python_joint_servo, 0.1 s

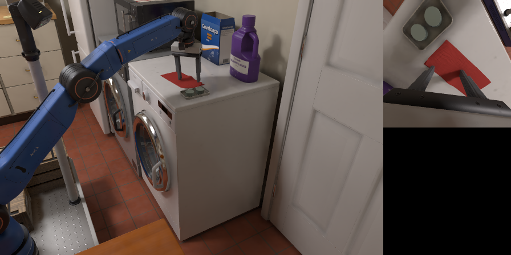R joints -99 43 33 3 96 148, 105 841 120, -8 11 -99, -74 -67 -2, 82. Camera 1254 238 664, -75 40 -53, 47 88 0
arm.servo_j([-1.734, 0.756, 0.578, 0.057, 1.679, 2.580])
arm.gripper.move(0.082)

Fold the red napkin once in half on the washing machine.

arm.servo_j([-1.736, 0.754, 0.584, 0.057, 1.675, 2.581])
